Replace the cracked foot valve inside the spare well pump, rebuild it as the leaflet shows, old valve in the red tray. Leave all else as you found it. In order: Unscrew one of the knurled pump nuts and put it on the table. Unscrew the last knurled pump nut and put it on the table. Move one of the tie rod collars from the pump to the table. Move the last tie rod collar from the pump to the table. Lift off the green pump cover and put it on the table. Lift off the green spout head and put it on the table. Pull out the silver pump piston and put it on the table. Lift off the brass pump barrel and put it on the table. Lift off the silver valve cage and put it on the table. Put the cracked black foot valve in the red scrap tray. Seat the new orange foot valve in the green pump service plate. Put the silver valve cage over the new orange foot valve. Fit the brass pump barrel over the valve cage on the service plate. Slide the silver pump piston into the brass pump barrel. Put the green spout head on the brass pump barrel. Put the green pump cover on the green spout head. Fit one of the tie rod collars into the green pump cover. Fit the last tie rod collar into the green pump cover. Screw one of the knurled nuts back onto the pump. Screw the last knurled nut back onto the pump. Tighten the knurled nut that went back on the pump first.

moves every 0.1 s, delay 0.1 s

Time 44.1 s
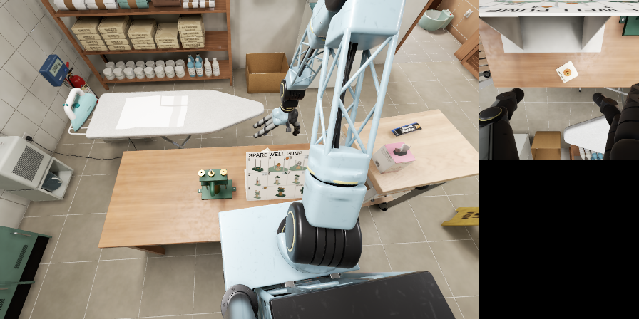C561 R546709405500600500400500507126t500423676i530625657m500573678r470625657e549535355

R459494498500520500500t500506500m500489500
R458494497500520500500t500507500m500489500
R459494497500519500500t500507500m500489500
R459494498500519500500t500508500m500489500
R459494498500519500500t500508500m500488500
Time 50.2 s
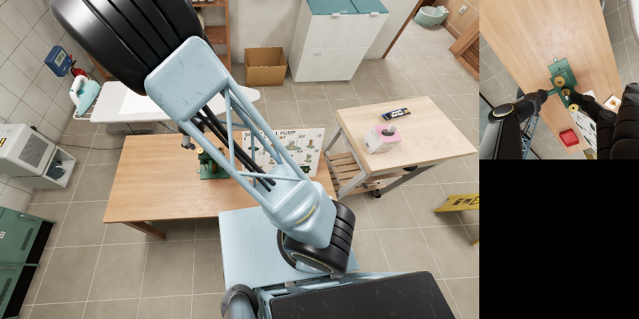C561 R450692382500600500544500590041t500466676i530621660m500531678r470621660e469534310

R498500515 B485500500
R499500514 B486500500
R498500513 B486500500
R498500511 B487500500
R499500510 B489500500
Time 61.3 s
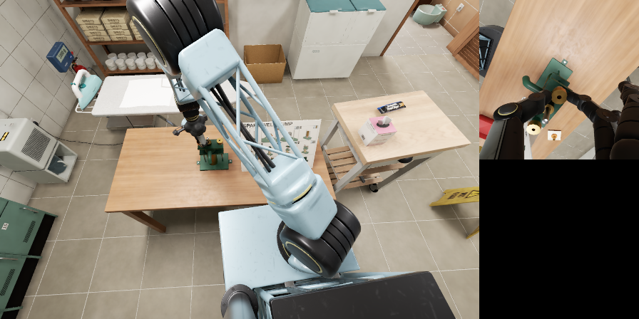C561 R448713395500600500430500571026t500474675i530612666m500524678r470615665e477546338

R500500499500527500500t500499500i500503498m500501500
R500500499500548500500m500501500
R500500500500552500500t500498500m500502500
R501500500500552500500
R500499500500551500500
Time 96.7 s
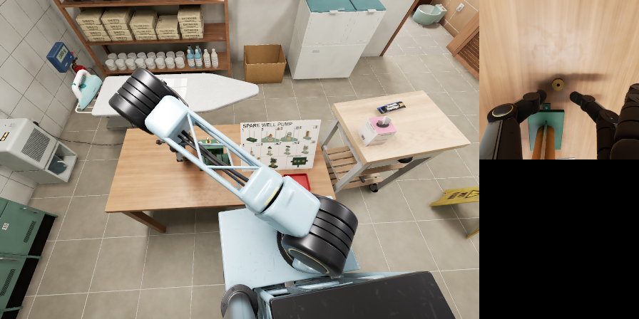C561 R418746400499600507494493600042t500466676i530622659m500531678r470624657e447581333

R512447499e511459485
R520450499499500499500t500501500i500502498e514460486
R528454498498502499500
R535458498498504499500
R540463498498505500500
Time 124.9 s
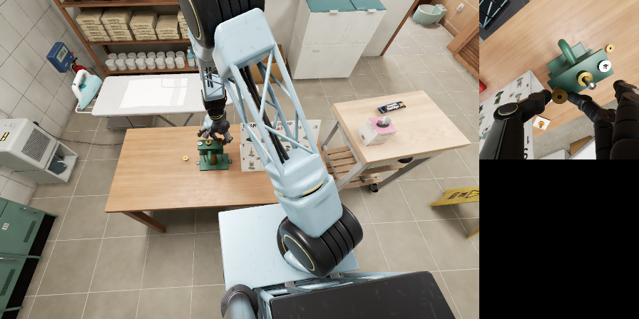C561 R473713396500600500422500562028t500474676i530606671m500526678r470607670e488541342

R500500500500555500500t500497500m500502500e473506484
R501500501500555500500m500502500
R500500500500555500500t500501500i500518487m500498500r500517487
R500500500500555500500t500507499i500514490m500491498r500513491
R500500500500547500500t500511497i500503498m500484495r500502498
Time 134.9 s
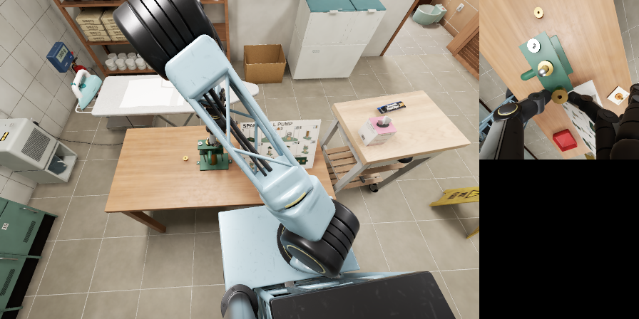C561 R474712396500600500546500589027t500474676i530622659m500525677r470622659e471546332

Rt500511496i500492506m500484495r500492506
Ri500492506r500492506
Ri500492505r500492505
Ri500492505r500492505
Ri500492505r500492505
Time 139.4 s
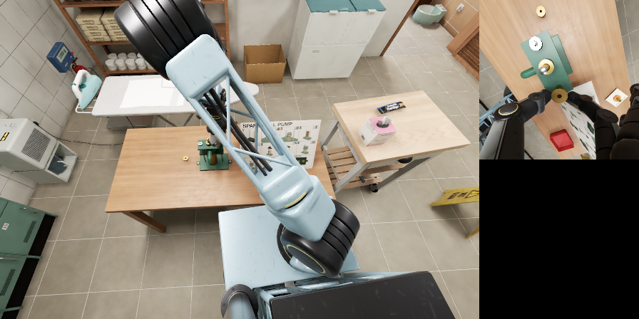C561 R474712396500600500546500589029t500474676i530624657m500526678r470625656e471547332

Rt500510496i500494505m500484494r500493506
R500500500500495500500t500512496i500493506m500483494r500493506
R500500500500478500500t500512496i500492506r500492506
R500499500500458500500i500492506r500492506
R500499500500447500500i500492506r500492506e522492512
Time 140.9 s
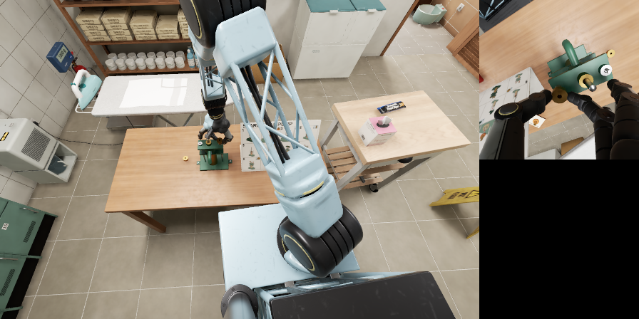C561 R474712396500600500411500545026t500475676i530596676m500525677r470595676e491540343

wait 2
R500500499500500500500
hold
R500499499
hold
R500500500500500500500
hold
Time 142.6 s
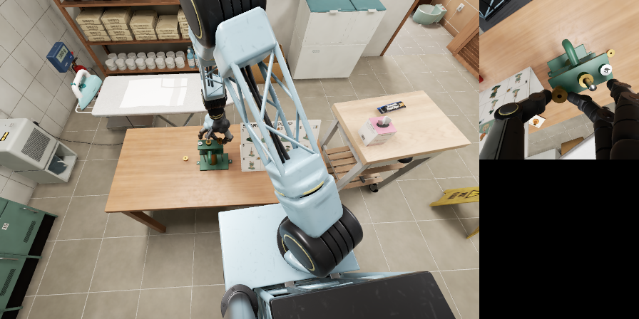C561 R474712396500600500412500547027t500475676i530595676m500525678r470595676e491540343

R500498498500541500500i500501500m500500499
R499499498500552500500t500499500i500501500m500500499
R500500499500554500500t500499500
R501501500500555500500t500497500m500502500e474508485
R501501501500554500500t500502500i500529481m500502501r500530480
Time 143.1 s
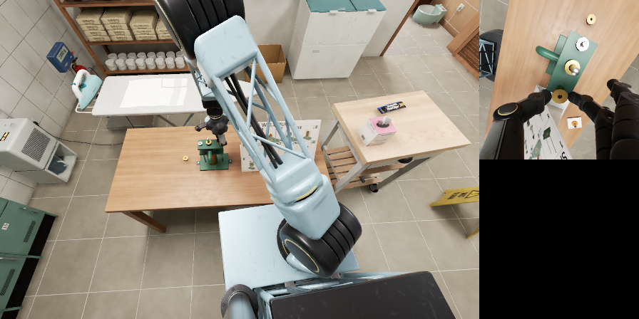C561 R474712396500600500479500598031t500473676i530596676m500527677r470595676e480542337

R500501500500554500500t500503499i500528482m500496499r500529481
R499500500500547500500t500510497i500517489m500486496r500518488
R500500500500511500500t500515495i500496503m500477492r500496503e492502496
R500500500500471500500t500516494m500477491r500492506
R501500500500449500500t500516494i500492506m500477491r500492506
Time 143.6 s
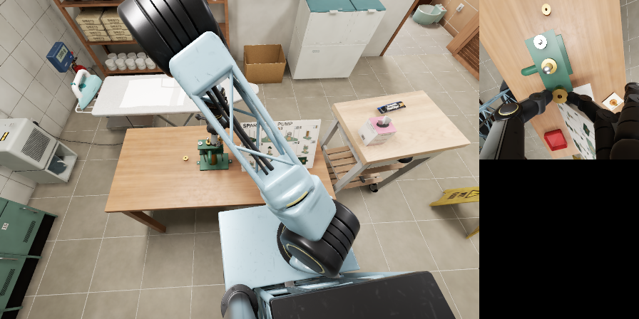C561 R474712396500600500518500598024t500476675i530615665m500524677r470615665e475545334

R501499500500445500500i500492505m500477491r500492505
R500499500500445500500i500492505r500492505
R500500500500445500500i500492505r500492505e524494514
R500499500500445500500i500492505r500492505
R500499500500449500500i500492504r500492505
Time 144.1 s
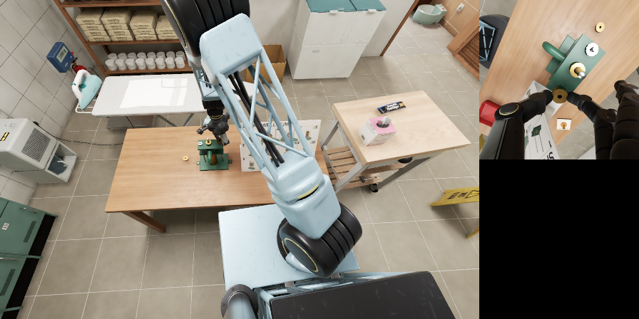C561 R474712396500600500428500569024t500477675i530604672m500524677r470604672e487541341

R500499500499467500500r500493504
Ri500496502
R500498499i500496502r500498501
hold
hold
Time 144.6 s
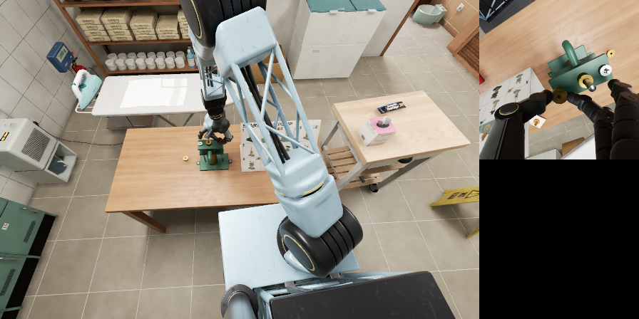C561 R474711396500600500411500545024t500477675i530596676m500524677r470597676e492540343

hold
hold
R500484501t500514496i500499500m500479493r500499500
R499471504t500513496m500481494
R497470512501498501500t500512496m500482494r500499500
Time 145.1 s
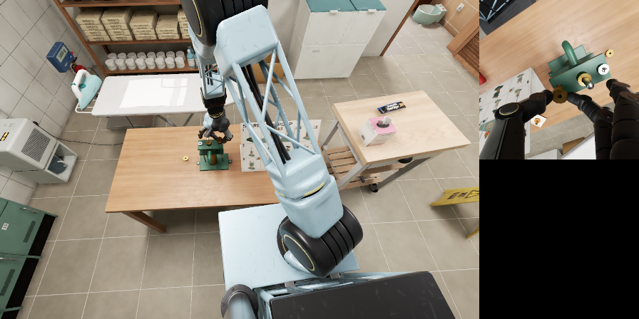C561 R473704397500600500411500546024t500477675i530594676m500524677r470596676e493537341

R495484520500496501500t500511496m500482494r500498500
R492505532500494501500e498515515
R491523538500492501500t500510497m500483494e494528528
R491533540500492501500e494536535
R490535540501492501500e497538536
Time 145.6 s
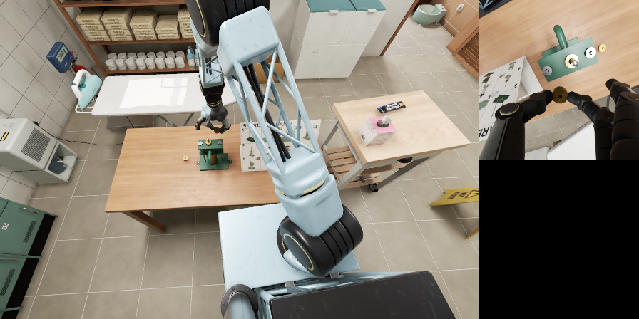C561 R470709412499600500407499536024t500477675i530594676m500524677r470594676e493545349

R491536540501492501500e499540534
R490536539501492502500e500541532
R490536539501492502500m500484495e500542530
R490537539502492502500e501544529
R491539537502492502500
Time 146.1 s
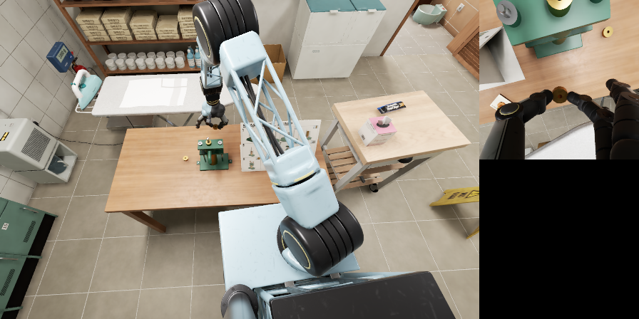C561 R465728432497600500403497522024t500477675i530594676m500524677r470594676e492567366

R492541533501493502500
R493544528501494501500
R494548524501495501500
R495551517
R497550511
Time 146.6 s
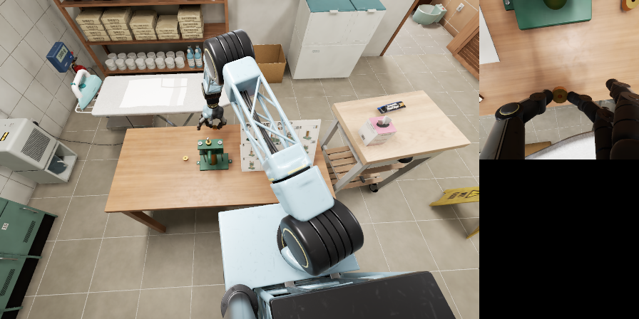C561 R462751446496600499401496513024t500477675i530594676m500524677r470594676e493593377

R498540505
R499528501
R500517500
R501512500
R500506501
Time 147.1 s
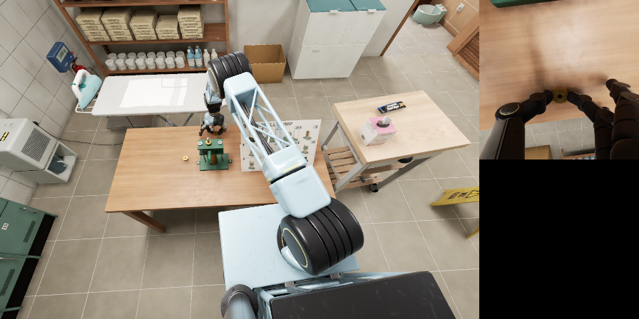C561 R461765448495600500401495513024t500477675i530594676m500524677r470594676e492606380

R500503500
R500502499
hold
hold
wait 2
R500500500
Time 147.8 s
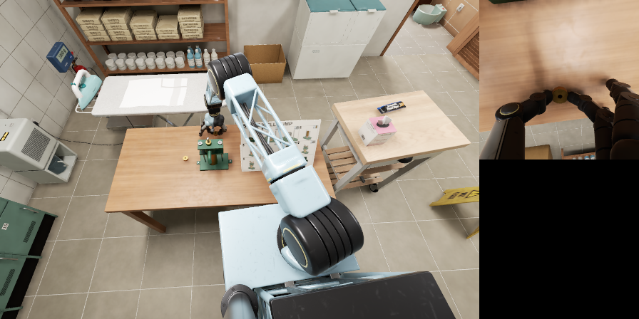C561 R461766448495600500401495513024t500477675i530594676m500524677r470594676e492606380

hold
hold
hold
R500500500
hold
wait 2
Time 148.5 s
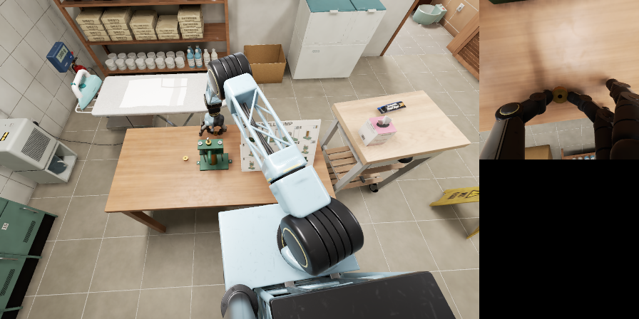C561 R461766448495600500401495513024t500477675i530594676m500524677r470594676e492606380

R501501499500499500500t500506498m500488496
R501501499500498500500t500502499m500496499
Rt500499500m500501500
hold
Rt500499500
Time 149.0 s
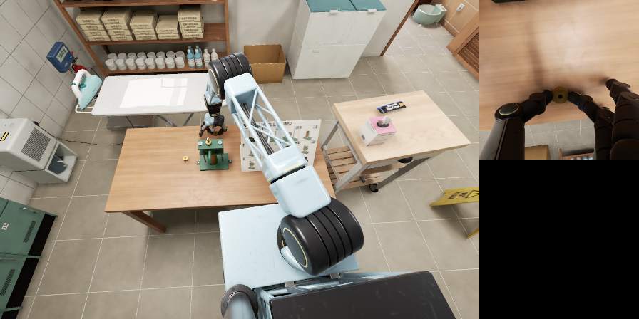C561 R461766448495600500401495511027t500476675i530594676m500526678r470594676e492606380

R500501500t500499500m500501500
Rt500495500i500504498m500503500r500504498
Rt500490500i500514493m500506500r500513494
Rt500489500i500517491r500520489
Rt500490501i500516490m500502501
R500498500t500492501i500516489r500515490
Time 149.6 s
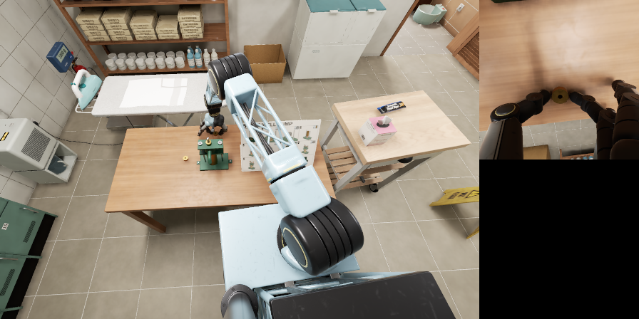C561 R461766448495600500401495511040t500468675i530609669m500532678r470609668e492606380

R500493500i500513490m500499500r500511492
R500488500t500499501i500509493r500509493
R501487500t500503500i500503497
R500490500t500504500i500504497
R500495500r500501499
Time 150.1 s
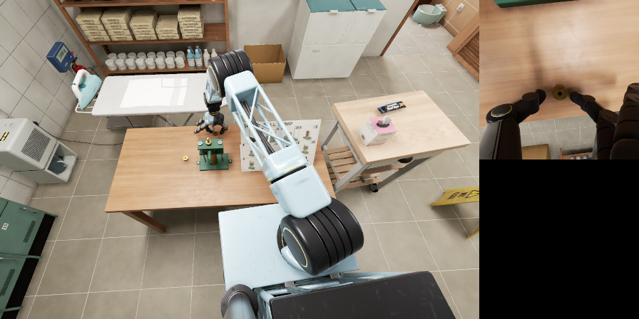C561 R461762448495600500401495511043t500464676i530622659m500531678r470624658e493602380

Ri500502498
hold
hold
Rt500499501m500502501r500502498
Rt500487504m500514504
Rt500466506m500534505
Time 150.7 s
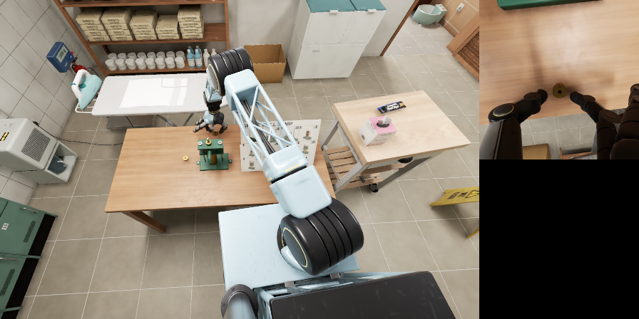C561 R461761447495600500401495511048t500463677i530625657m500535680r470623659e493602380

Rt500453502m500544502
Rt500456497m500545496
Rt500472495
Rt500482495
Rt500490496
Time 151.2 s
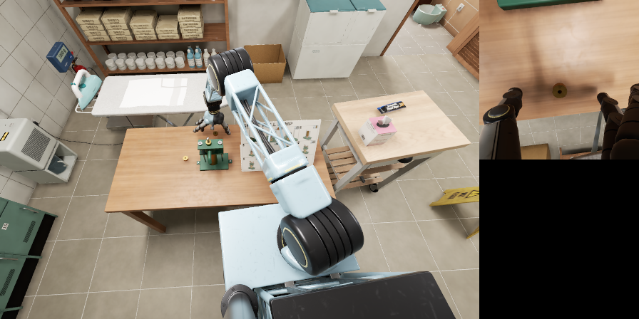C561 R461761447495600500401495511152t500412678i530625657m500589679r470623659e493602380

Rt500495498
R500494500t500501499m500498500r500502498
R500478500t500506500m500494500
R500461500t500509500m500491500
R500449500t500510499m500490499
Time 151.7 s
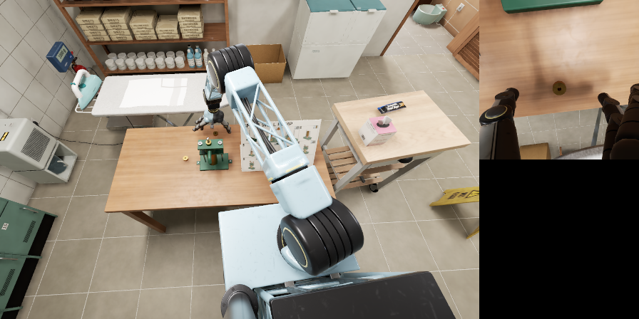C561 R461753447495600501401495511147t500414677i530625657m500584679r470622659e493595378

R501445500500500500500t500509499m500490499
R500443500t500508499m500490499
R500443500t500507500m500490500e503459484
R500443499t500507500m500490500
R500443500t500507500m500489500
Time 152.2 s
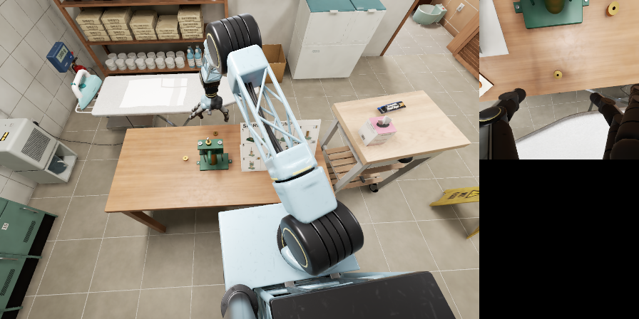C561 R461724448495600501401494511118t500426676i530625657m500567678r470622659e496573371

R500443499t500507500m500489500
R499444498t500508499m500489500
R498446492t500508499m500489500
R496452487499501500500t500508500m500488499
R496464483499504500500t500509500m500488494
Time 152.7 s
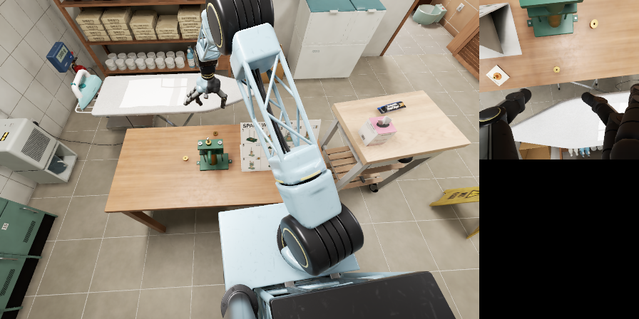C561 R460696445494600501401494511090t500437676i530625657m500550678r470622659e500554361

R496477482500508500500t500509500m500488489
R496485480500513500500t500510500m500489485e490482479
R494488478500517500500t500509500m500491488
R494490474500519500500t500509496m500491493
R494493472500520500500t500510491m500491497
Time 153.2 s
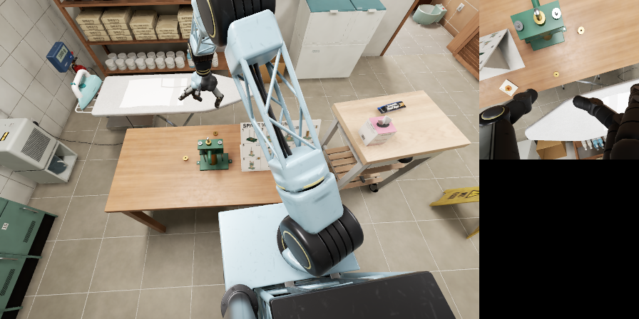C561 R458687434495600503406494535059t500450675i530625657m500532661r470622659e496544350

R493496469500520500500t500511486m500497499
R492499466500519500500t500511485m500496500
R492500465500519501500t500510490
R492501465500519501500t500509495
R493502467500519500500t500507499
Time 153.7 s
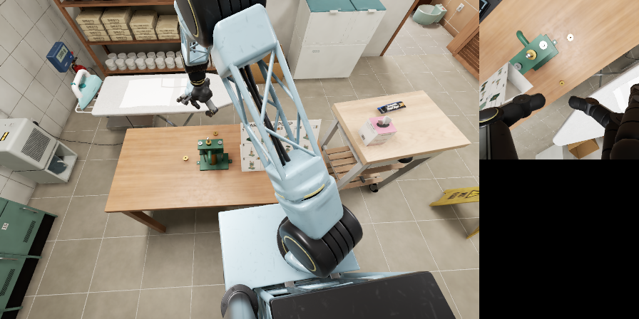C561 R454686417495600505424493565036t500467657i530625657m500526660r470622659e490536337

R492505469500519500500t500498504m500499500
R493507472500519500500t500500502r500504497
R494509475500519500500t500503500
R496511479500517500500r500502498
R496516481500514500500m500501500
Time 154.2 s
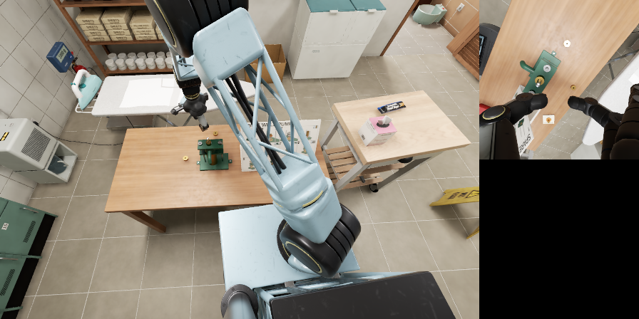C561 R450690403496600507450492586031t500470659i530625657m500525660r470625657e482534327

R495523481500508500500
R496533482500503500500
R497543487e484521513
R498547492e484526518
R499537497e489522517
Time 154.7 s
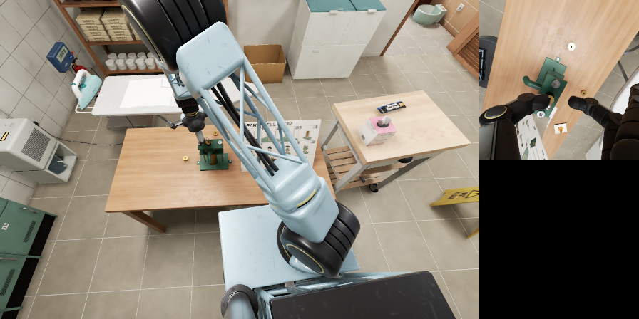C561 R448708395497600507457492590031t500472658i530625657m500526660r470625657e474543331

R500523499e496514512
R501511499500500501500e499507507
R501506499
R500503500
hold
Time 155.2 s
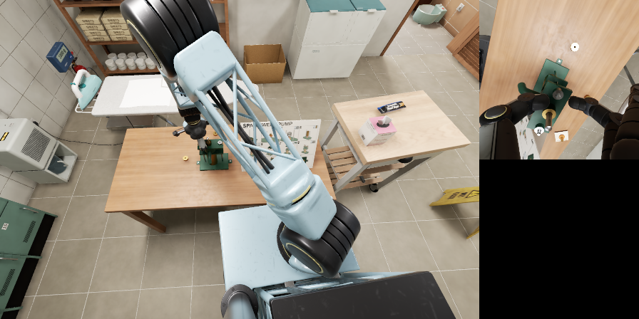C561 R448716395497600507457492590031t500472658i530625657m500526660r470625657e473547334

hold
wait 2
R500507500
R501514501t500501500m500498500
R501513501t500504500m500495500
R500507501m500495500
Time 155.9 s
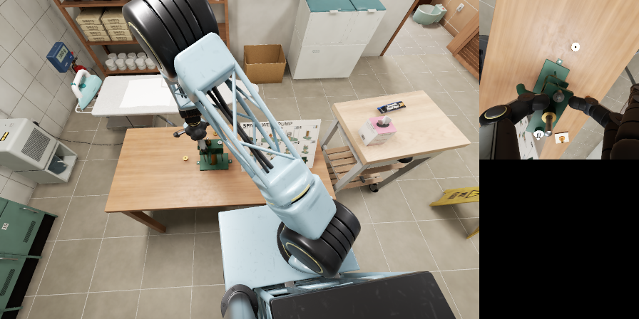C561 R448719395497600507457492590030t500472658i530625657m500525660r470625657e472550337

Rt500504500m500495500
Rt500504500m500495500
Rm500495500
Rt500504499m500495500
Rt500500499m500498500
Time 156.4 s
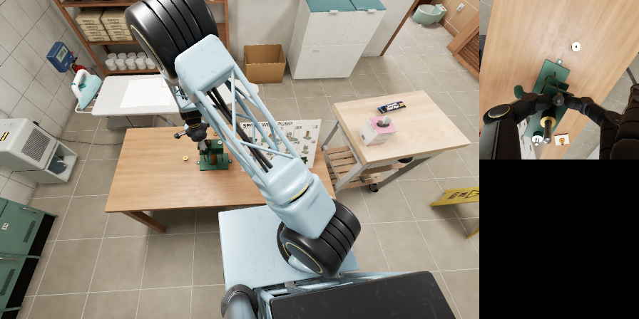C561 R448720395497600507457492590017t500477659i530625657m500518660r470625657e472550337

Rt500501498i500498501m500496498r500498502
Rt500504497i500493506m500492495r500493506
Rt500506497i500493506m500489494
Ri500492506r500492506
Ri500492506m500494498r500492506
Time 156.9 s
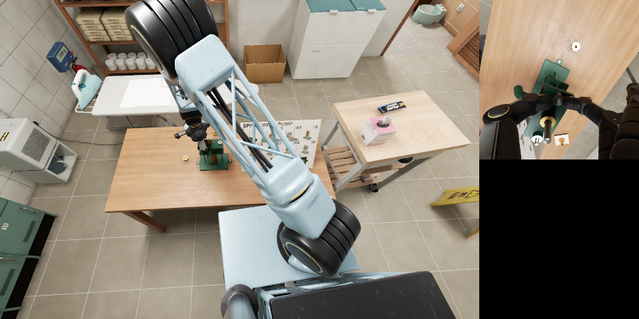C561 R448720395497600507457492590014t500478657i530618662m500515659r470619662e472550337

R501498500t500505498i500492506r500492506
R501484499i500492505r500492505
R499470499i500492505r500493504
R495463499t500505498m500492496r500495503
R489469498500499500500i500495503m500491496r500494503
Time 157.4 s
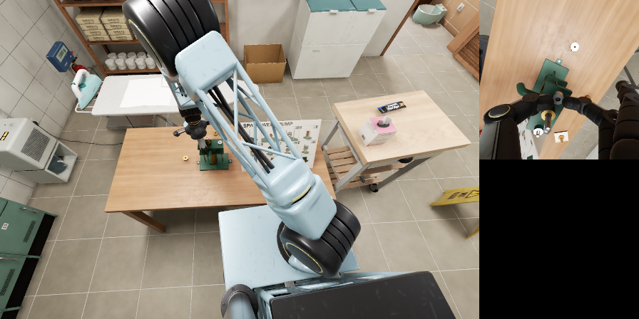C561 R448712395496600507457492590013t500479657i530606670m500515660r470607670e474544332

R478489497501496500500
R470510496502493501500t500507497i500495502m500489495r500494503
R464527494502492502500i500495502m500488494r500495503
R463536495502492502500t500508497i500495502r500495503
R464539495502492502500i500496502r500496502
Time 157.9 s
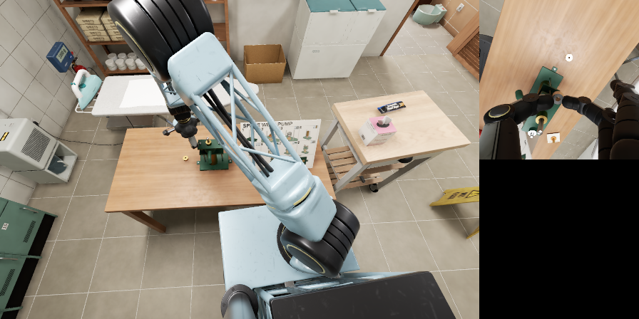C561 R434713393494599509449489585013t500479658i530599674m500515660r470599674e467549331

R464539495503492502500
R463539494503492502500i500497502r500498501
R463540494503492502500
R463540494503492502500
R465540495503492503500
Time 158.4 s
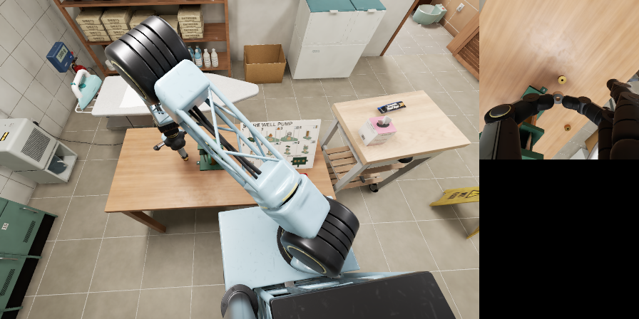C561 R415734390490599512438485577012t500479658i530595676m500515660r470596676e455568334

R468542495502492503500
R472545496502493502500
R479548497502495502500
R486547497
R494539499
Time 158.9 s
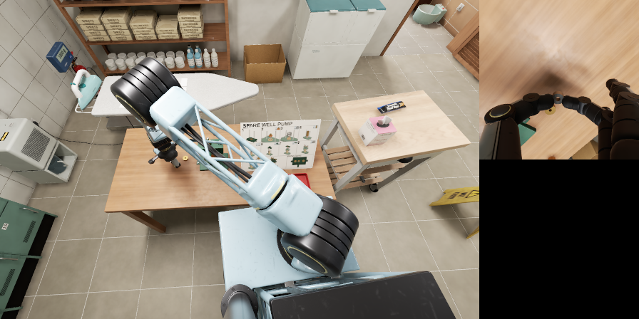C561 R401757389486598514430481569012t500479658i530595677m500515660r470596676e447589338

R498528500
R500517500
R500511500
R500506500
R500503500
